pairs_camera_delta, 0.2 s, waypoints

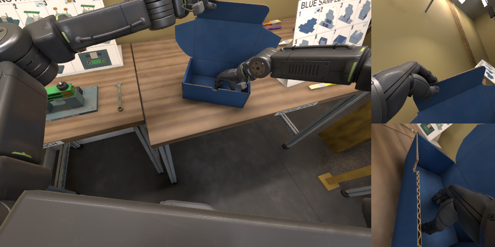R 158 -137 627, 0 54 84, -67 -62 40, 59, tips 12 3 105, 17 75 105, 3 75 105, -10 76 102, -23 76 91. L 82 -347 435, 67 -3 74, -17 97 19, 0, tips 13 -35 104, 20 -45 106, 5 -44 104, -8 -37 47, -18 -35 43. Base. Head 6 57. Camera 467, 0 -54 -84

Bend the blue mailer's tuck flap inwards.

R: position x=+2 y=+7 z=+10 rotation rx=-0.6 ry=-0.1 rz=-0.2 grip=-1 thumb thumb_x=+1 thumb_y=+1 thumb_z=-1 index index_x=+1 index_y=+0 index_z=+0 middle middle_x=+0 middle_y=+0 middle_z=+1 ring ring_x=+0 ring_y=+0 ring_z=+0 little little_x=+0 little_y=+1 little_z=-1 | L: position x=+1 y=+24 z=+14 rotation rx=+7.4 ry=+2.5 rz=-1.3 thumb thumb_x=+2 thumb_y=-19 thumb_z=-8 index index_x=-3 index_y=+12 index_z=-5 middle middle_x=-1 middle_y=+8 middle_z=-4 ring ring_x=+0 ring_y=+1 ring_z=+0 little little_x=+0 little_y=+0 little_z=+1 | base forward=+0 left=+0 turn_left=+0.0
